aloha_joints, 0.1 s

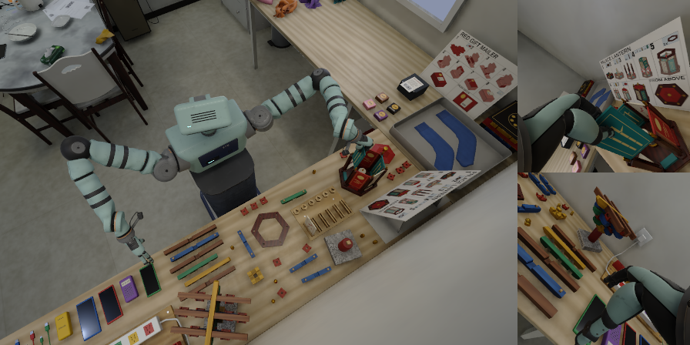R joints 48 147 -74 137 -63 13 171, 315 -459 954, 0 0 -100, 100 0 0, 81, tips 13 -10 103, 18 89 104, 3 90 105. L joints 83 112 -60 113 106 -114 121, 441 523 1083, 2 12 -99, -46 -88 -11, 0, tips 12 -34 104, 18 -44 106, 3 -45 105. Torso joints 194. Base. Camera 737 -109 2052, -40 19 -90, 50 86 -4
[1.444, 1.949, -1.043, 1.980, 1.846, -1.982, 2.117, 0.00, 0.012, -0.034, 0.104, 0.018, -0.044, 0.106, 0.003, -0.045, 0.105, 0.837, 2.561, -1.284, 2.383, -1.091, 0.219, 2.991, 1.00, 0.013, -0.010, 0.103, 0.018, 0.089, 0.104, 0.003, 0.090, 0.105, 0.194, 0.000, 0.000, 0.000]

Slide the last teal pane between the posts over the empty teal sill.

[1.437, 1.964, -1.049, 1.989, 1.834, -1.945, 2.104, 0.00, 0.019, -0.074, 0.075, 0.015, -0.012, 0.084, 0.005, -0.029, 0.095, 0.837, 2.561, -1.285, 2.383, -1.091, 0.218, 2.991, 1.00, 0.013, -0.010, 0.103, 0.018, 0.089, 0.104, 0.003, 0.090, 0.105, 0.194, 0.000, 0.000, 0.000]
